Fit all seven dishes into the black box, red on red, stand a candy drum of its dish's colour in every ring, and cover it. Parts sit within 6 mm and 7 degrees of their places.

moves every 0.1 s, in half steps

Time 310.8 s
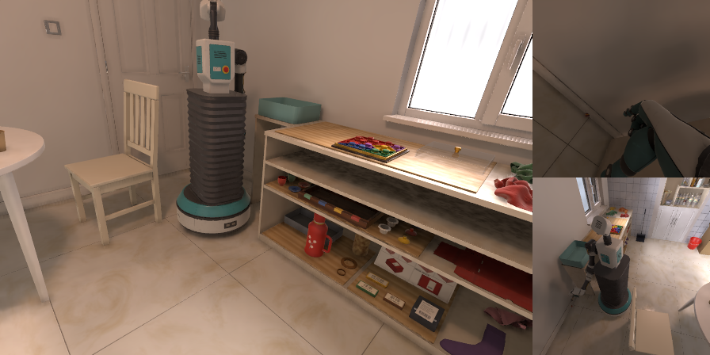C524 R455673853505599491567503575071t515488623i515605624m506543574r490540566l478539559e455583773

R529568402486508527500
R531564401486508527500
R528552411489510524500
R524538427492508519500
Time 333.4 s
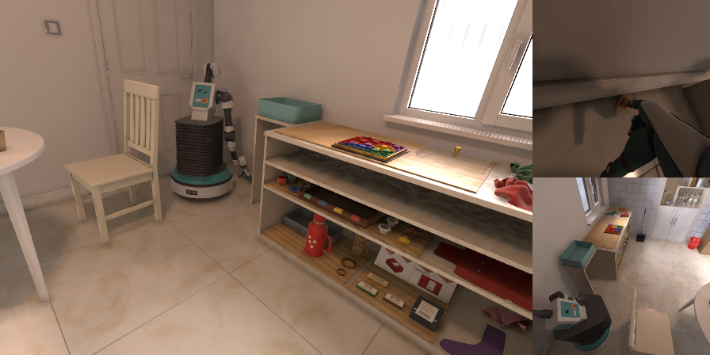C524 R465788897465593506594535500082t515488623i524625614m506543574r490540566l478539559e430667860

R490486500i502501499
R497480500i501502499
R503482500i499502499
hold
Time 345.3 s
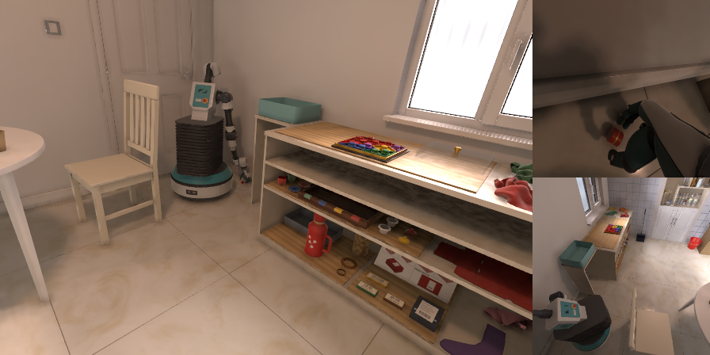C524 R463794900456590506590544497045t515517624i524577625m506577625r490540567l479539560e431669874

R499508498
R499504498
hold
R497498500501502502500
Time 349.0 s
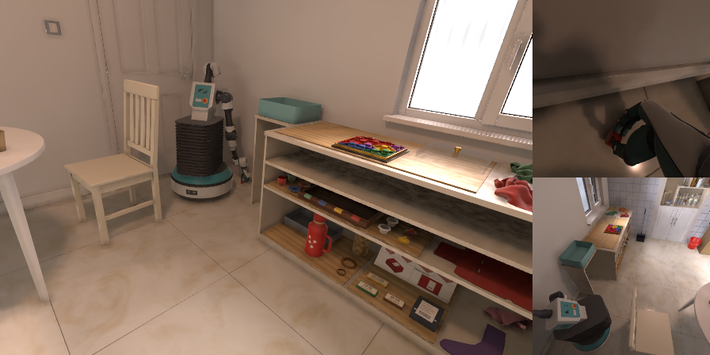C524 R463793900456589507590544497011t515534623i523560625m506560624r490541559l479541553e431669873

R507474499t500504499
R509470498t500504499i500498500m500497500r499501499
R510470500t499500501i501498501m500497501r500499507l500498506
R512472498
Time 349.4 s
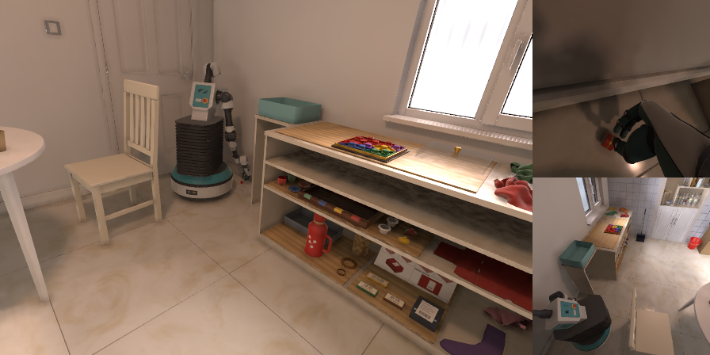C524 R464788900456590507590544497006t515536623i523558625m506556625r490541562l478539557e432668864

R509476498t500500502i501497501m500497501r500499506
Rt500503500i500495500m500496500
Rt500505500i500494500m500495500
Rt500505500
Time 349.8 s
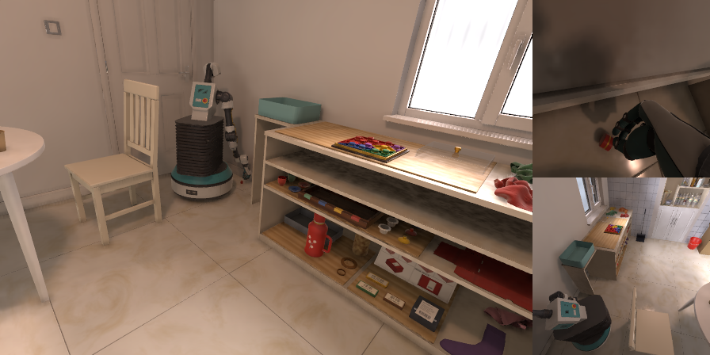C524 R465786900456589507590544497000t515539624i524552626m506551625r490540566l478539559e433667860

Ri500502500m499502500
Ri500502500m500502500
Rm499502500
Ri500502500m499502500
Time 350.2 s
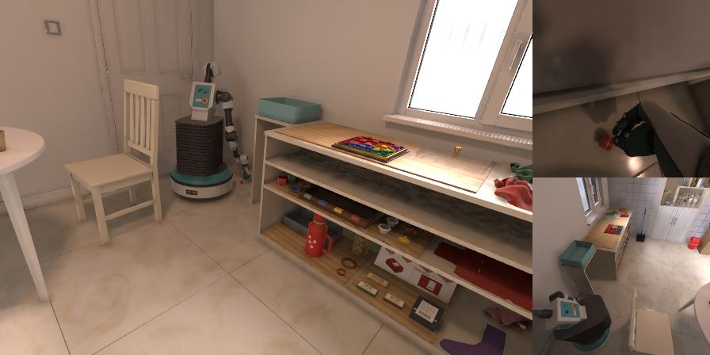C524 R465786900456589507590544497000t515541624i524554626m505553625r490540566l478539559e433667860

Ri500502500m499502500
Ri500502500m499502500
Ri500502500m500502500
Ri500502500m500502500
Ri499502500m500502500
Ri499502500m500502500
Ri499502500m500502500
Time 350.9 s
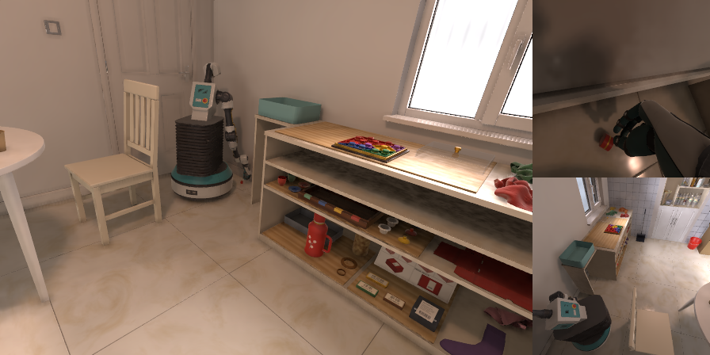C524 R465786900456589507590544497001t515541624i523558626m505557625r490540566l478539559e433667860

Ri499502500m500502500
Ri499502500m500502500
Ri499502500m500502500
R497496500i499502500m500502500
R493498501i499502500m500502500
R489502499500498500500i499502500m500502500
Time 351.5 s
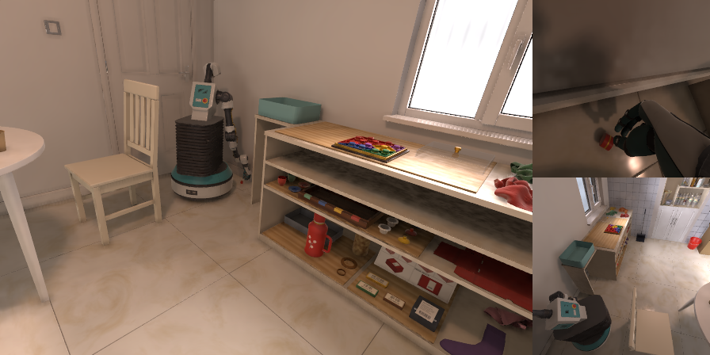C524 R465786900456589507590544497005t515542624i521561626m505561625r490540566l478539559e432667860

R489502499498498501500i499502500m500502500
R489502499i499502500m500502500
R489502499i500502500m500502500
R489502499501498502500i500502500m500502500
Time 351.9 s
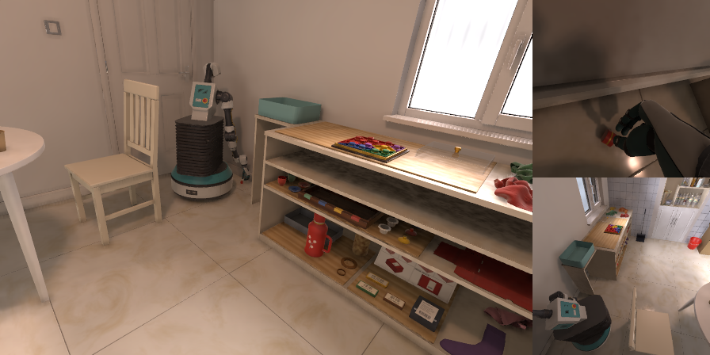C524 R463787900455589506589545498007t515542624i520564626m505564625r490540566l478539559e431667861

R489502499i500502500m500502500
R490502500498498501500i500502500m500502500
R487502500498498501500i500502500m500502500
Ri500502500m500502500
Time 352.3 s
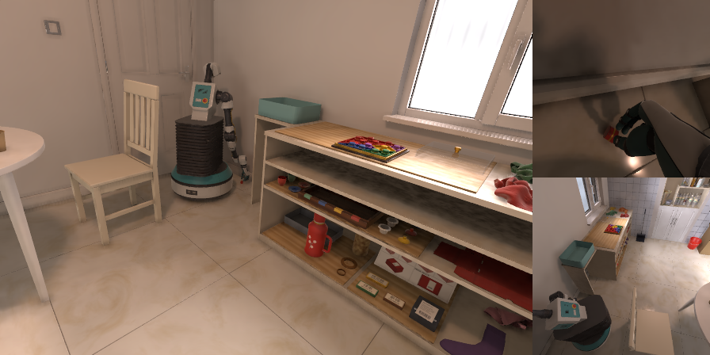C524 R461788900454589505589546499010t515542624i520566626m505566625r490540566l478539559e430668862

Ri500502500m500502500
R499498498i500502500m500502500
Ri500502500m500502500
Ri500503500m500503500
hold
Ri500504500m500503500
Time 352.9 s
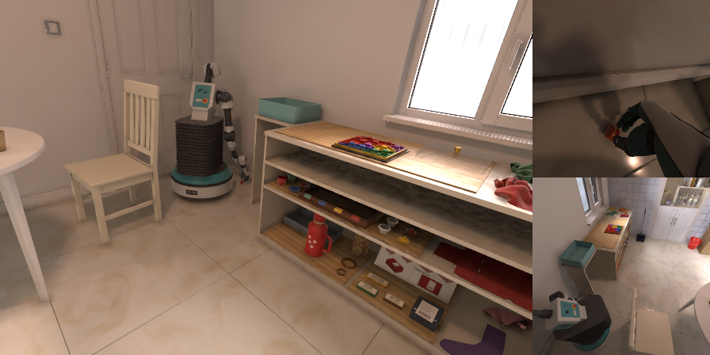C524 R460789900454589505589546499014t515542624i520571626m504571625r490540566l478539559e430668862

Ri500504500m500503500
Ri500505500m500503500
Ri500505500m500504500
Ri500505500m500504500
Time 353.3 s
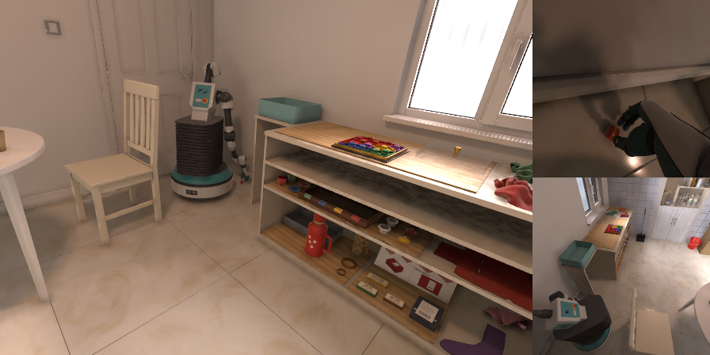C524 R460789900454589505589546499020t515542624i520577626m504575625r490540566l478539559e430668862

Ri500505500m500504500
Ri500505500m500504500
Ri500504500m500504500
Ri501504500m500504500
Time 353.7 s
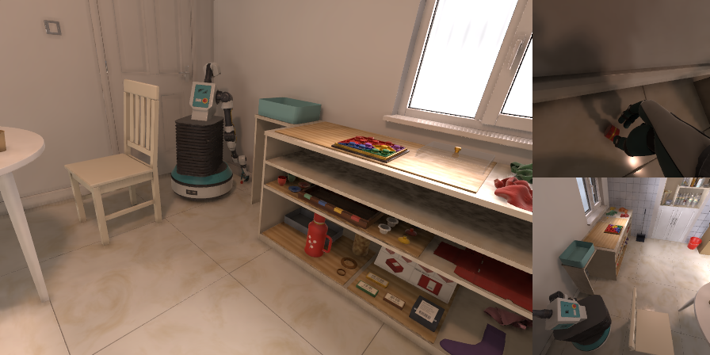C524 R460789900454589505589546499025t515542624i520583626m504580625r490540566l478539559e430668862

Ri501504500m500504500
Rm500504500
Rm500504500
Rm500503500
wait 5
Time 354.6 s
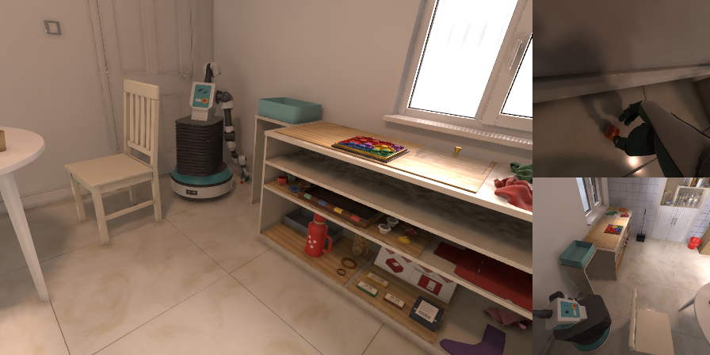C524 R460789900454589505589546499030t515542624i521586626m504586625r490540566l478539559e430668862

R497504505497500503500
R493512511493500503500
R492516512
R493516503
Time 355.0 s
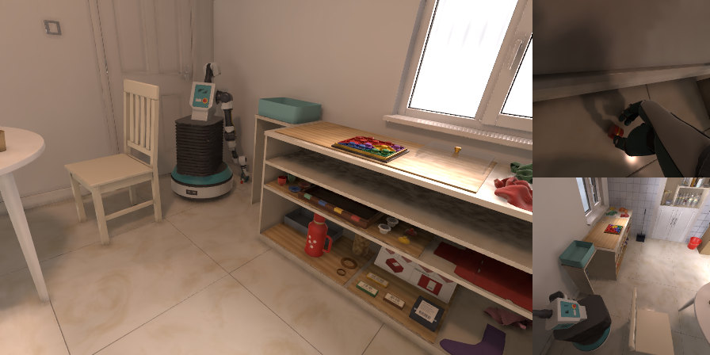C524 R459791901452588502588548497030t515542624i521586626m504586625r490540566l478539559e430669868

R494512499
R496510501
R496508501
R496506501
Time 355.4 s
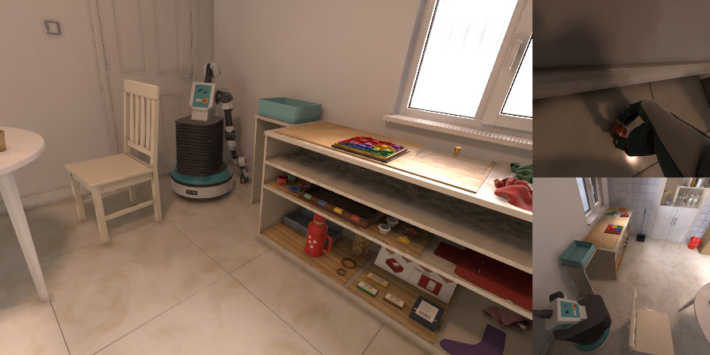C524 R458794901452588502588548497030t515541625i521586626m504586625r490540566l478539559e430669874

R496504498
R496504498
Ri500502499
Ri499503499
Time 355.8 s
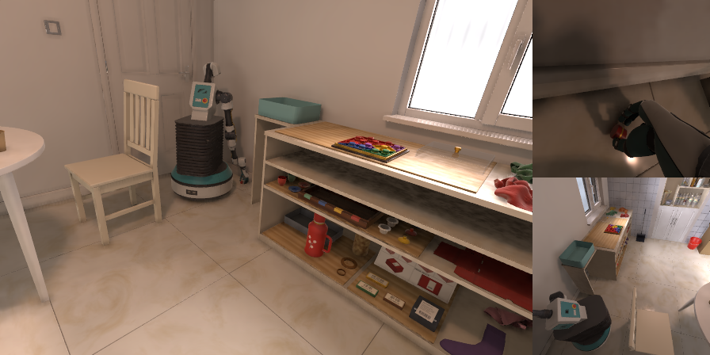C524 R458795901453588502588547497033t515538625i521585625m504586625r490540566l478539559e430669877

R493500498500500503500i499505500m500501500
Ri499503500m499502500
Ri500502500
R495500497m499503501
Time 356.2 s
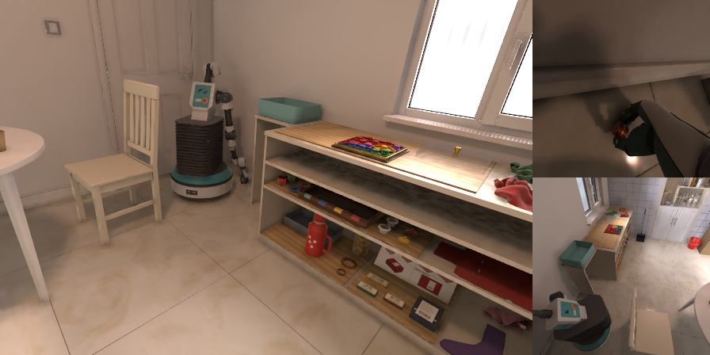C524 R458795901453588502588547498030t515541625i520585625m504586625r490540566l478539559e430669877

Ri501500501
R496498498i502499501m500503501
R496492498i502498501
R499484498i502500501m501504500
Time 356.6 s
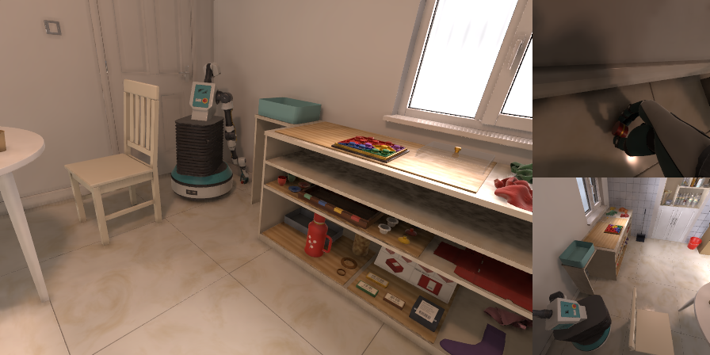C524 R458794901453588502588547497030t515541625i522584626m504588626r490540566l478539559e430669876

R506474498i500502500
R516464497i499503500m500500499
R520460497m500498500
R516466497
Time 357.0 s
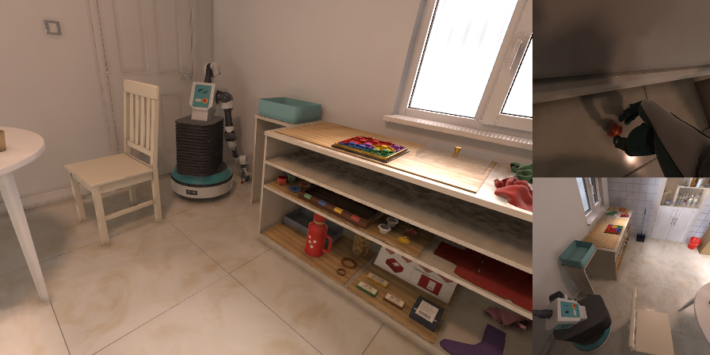C524 R460789901452588502588548497031t515541625i522587626m504589625r490540566l478539559e431668866

Rm500498500
hold
R500496500
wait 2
R499494498500488497500t500488500i502488499m502488500
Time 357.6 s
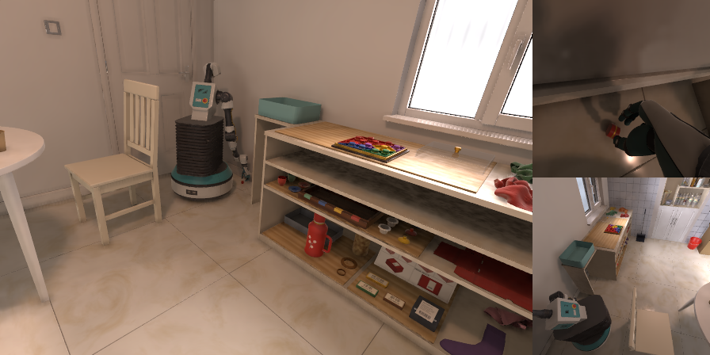C524 R461787901452588502588548497030t515541625i521587626m504587625r490540566l478539559e432668863

R498494501502474496500t500478500i502488500
R497492503505458493500
R495490504505446491500
R494490502505440491500m500499500
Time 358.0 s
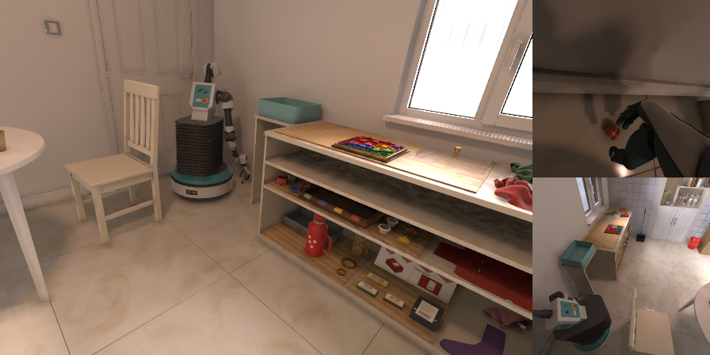C524 R461786901456590492587544520039t515521625i523575626m506575625r490540566l478539559e431667860

R495492504505438491500
R497494503505438491500
R494494502506438488500
R494494502507438489500
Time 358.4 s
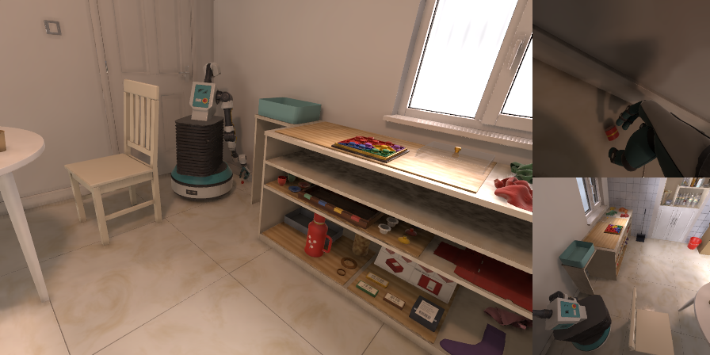C524 R461785901469593479574538555040t515520625i523575626m506575625r490540566l478539559e430667858

R493496501507438489500
R494498502505438491500
R493502501505438491500
R494502502505438491500
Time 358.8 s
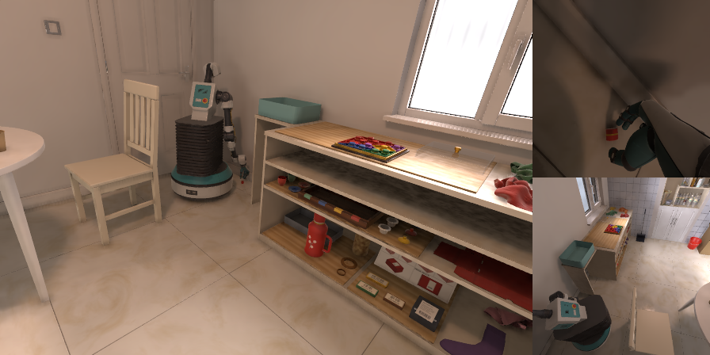C524 R460786901483595473551532580040t515520625i523575626m506575625r490540566l478539559e430667857

R494504499506438488500
R496504501505444491500
R494504499504452492500
R496500501503464495500
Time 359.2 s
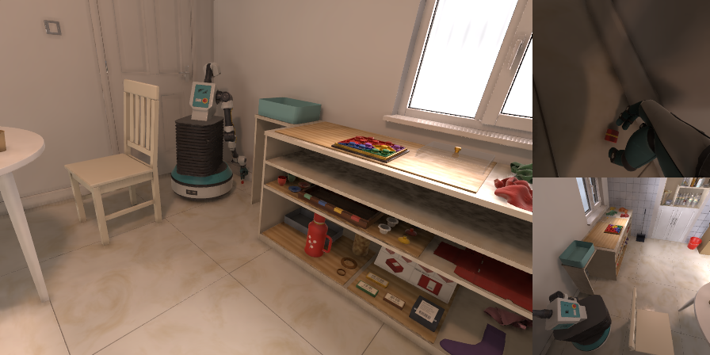C524 R460787901501596474515526595040t515520625i523575626m506575625r490540566l478539559e430667857

R496500498502474496500
R499498498500486497500
R500498500500492497500
hold
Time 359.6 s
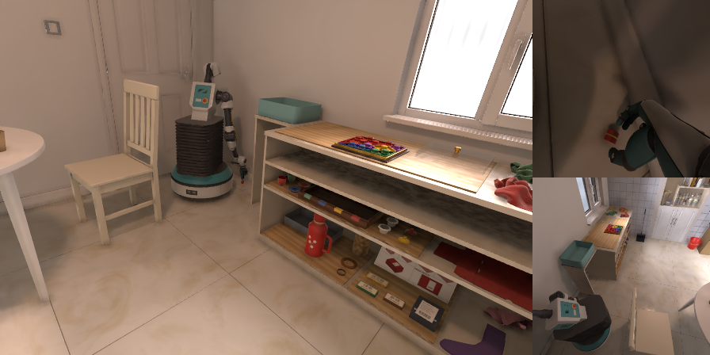C524 R460788901506597475504525597040t515520625i523575626m506575625r490540566l478539559e431667857

R499496498500498500500
R499496498
hold
hold
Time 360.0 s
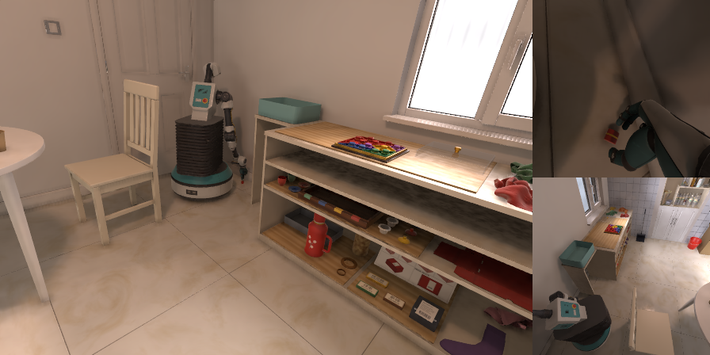C524 R460788901507597475503525597040t515520625i523575626m506575625r490540566l478539559e431667857

R502504499506490498500
R503512497510480497500
R505518496510482497500
R503520500
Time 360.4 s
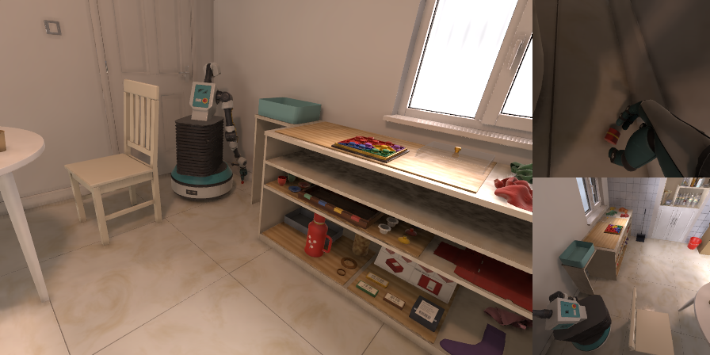C524 R460790901510597479496521598040t515520625i523575626m506575625r490540566l478539559e434667860

R500522500
R498520501
R499518498
R500514500
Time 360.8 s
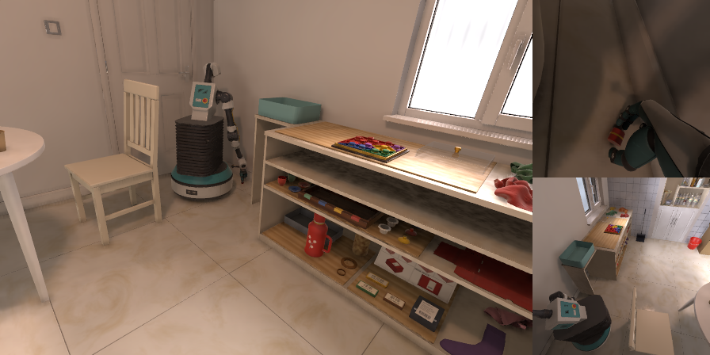C524 R460794901511598481494520598040t515520625i523575626m506575625r490540566l478539559e437667869

R499508498e527496556
R498502501e527494556
R500498503e518496542
hold
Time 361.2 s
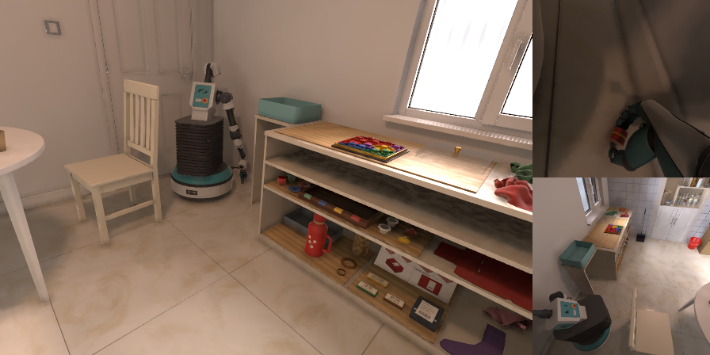C524 R460797901511598481494520598040t515520625i523575626m506575625r490540566l478539559e442667878

hold
hold
Rt500504500i500495500m500497500
Rt500505500i500494500m500495500
Rt500505500i500494500m500495500
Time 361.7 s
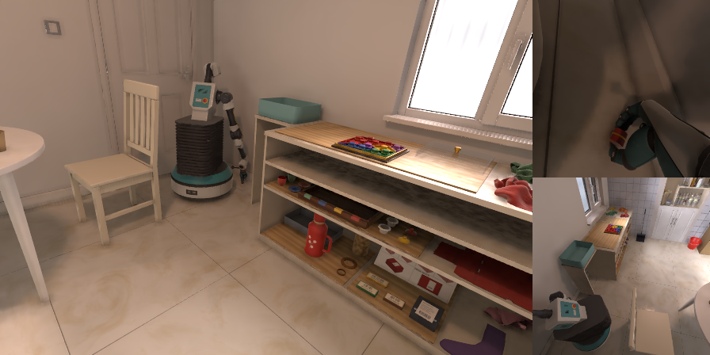C524 R460797901511598481494520598034t515523625i523571626m506572625r490540566l478539559e442667879

Rt500505500i500494500m500495500
Rt500504500i500494500m500495500
Rt500504500i500493500m500495500
Rt500505500i500493500m500495500
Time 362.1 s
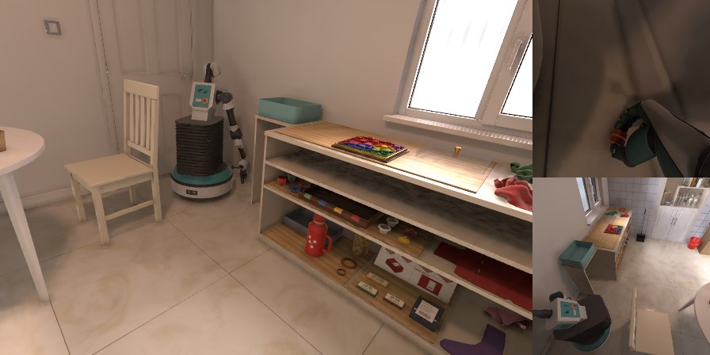C524 R460797901511598481494520598023t515527625i524564626m506566625r490540566l478539559e442667879

Rt500500499i500499499m500495500
Rt500505499i500496499m500499500
Rt501510497i499495498m500498498r500500498l501500498
Rt501512497i499494498r500500497
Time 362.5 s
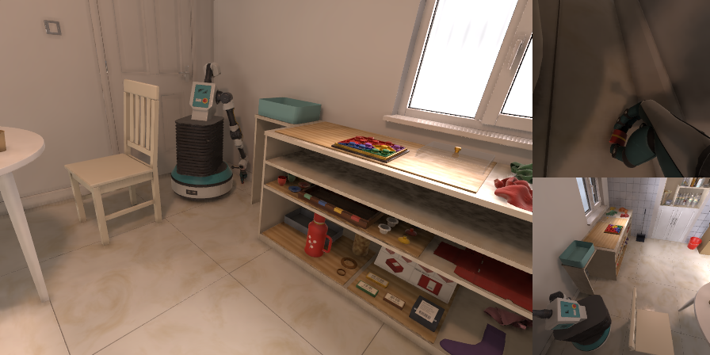C524 R460797901511598481494520598021t515527624i524563626m506564625r490540566l479539559e442667879

Rm500496498r500500497l501501497
Rt501509498i499493498r500500497
Rr500500497l501500498
Rr500500497l500500498
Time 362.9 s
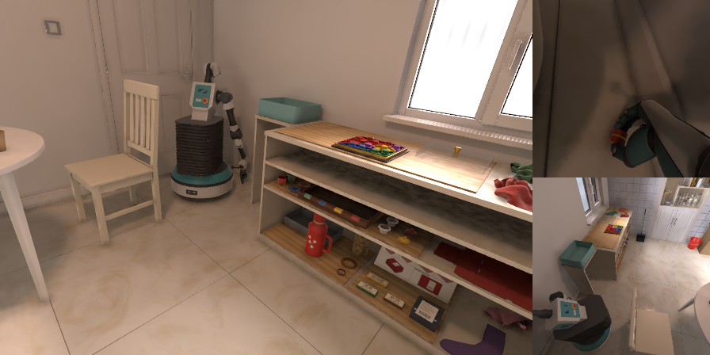C524 R460797901511598481494520598020t515528624i524563626m507564625r490540562l479540556e442667879

hold
R497496497r500501497l500500498e497502493
R498494494e485504468
R499488496r500501497l500501498e473506447
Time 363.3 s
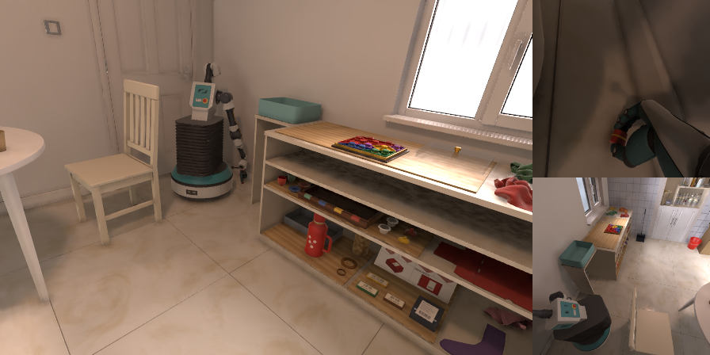C524 R460797901510598481494520598020t515528624i524563626m507564625r490541558l479540553e441667877

R500480500
R504472505
R504468502t502510498r499501499l500501499
R506462501
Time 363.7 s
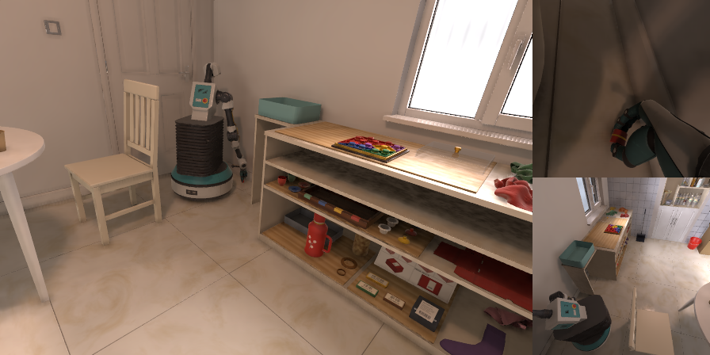C524 R460794901510598481494520598020t515528624i524563626m507564625r490541557l478541552e436667865

R504460499
R503458497
R504462499
R506468498
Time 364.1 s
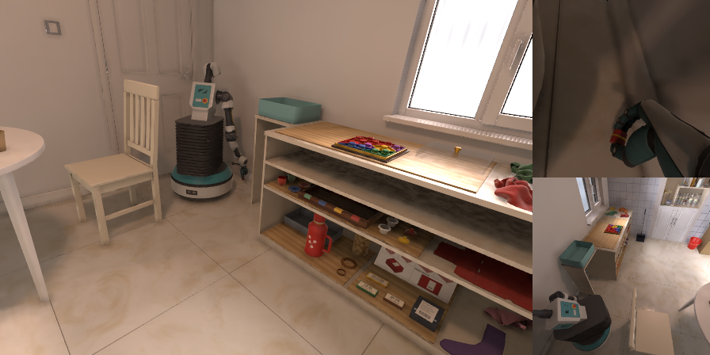C524 R461786901511598481494520598020t515528624i524563626m507564625r490542556l478542551e434665854

R504480499
hold
hold
hold
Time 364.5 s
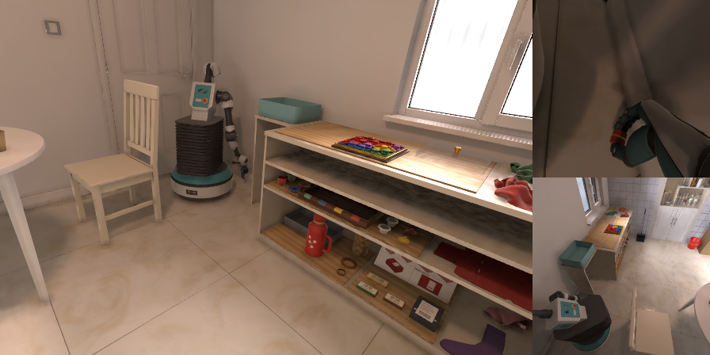C524 R462784900511598481494520598020t515528624i524563626m507564625r490542556l478542551e434665852

R498482501
R497464503503502500500
R497442503505506503500
R495428504507508505500
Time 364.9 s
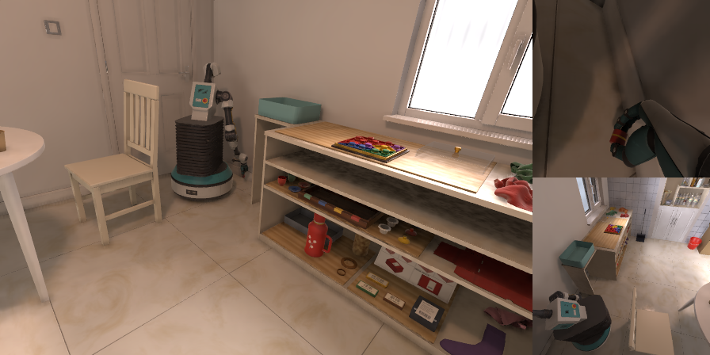C524 R462777901509598483496518598020t515528624i524563626m507564625r490542556l478542551e434662846

R494414505508508507500
R492404506508508507500
R492400506509510508500
R493402508509510508500
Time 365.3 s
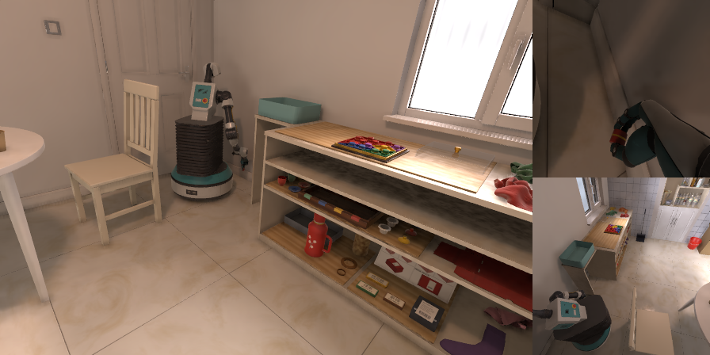C524 R460761902504599487500513599020t515528624i524563626m507564625r490542556l478542551e437655832

R492414506508508507500
R494428505507506505500
R495448504505504503500
R497466503503504503500
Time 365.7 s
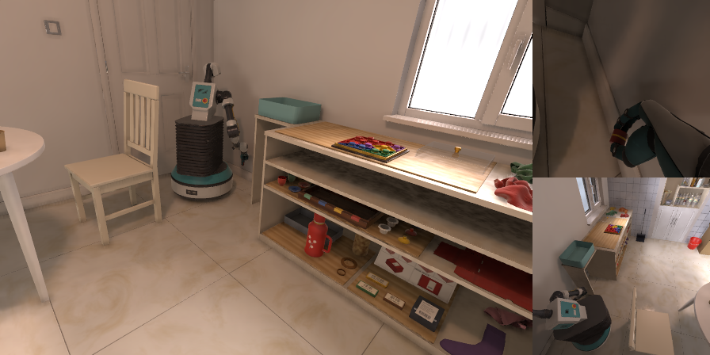C524 R459747904500600492505508600020t515528624i524563626m507564625r490542556l478542551e441647824

R498480501
R500488500
hold
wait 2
R500496500502500499500
